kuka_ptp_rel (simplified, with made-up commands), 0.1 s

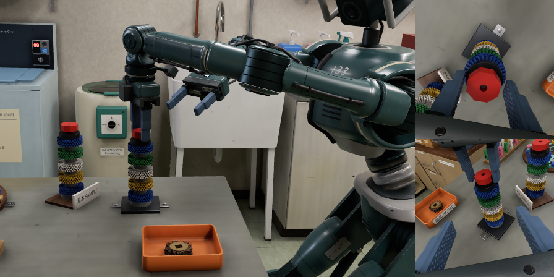R joints 96 55 -92 131 -132 38 54, 467 -51 218, 63 65 -42, 72 -70 0, 77. L joints 105 9 -97 54 -74 94 -115, 575 55 184, -1 -3 -100, -35 94 -3, 49. Torso joints 310. Base. Camera 591 1238 520, -14 -95 -28, -99 13 4

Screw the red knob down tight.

R: PTP_REL {A1 0.01, A2 -0.04, A3 0.02, A4 0.03, A5 -0.02, A6 0.06, A7 0.04}
L: PTP_REL {A1 0.01, A2 0.08, A3 0.01, A4 0.12, A5 0.00, A6 -0.03, A7 0.05}
L: GRIP(9.9)
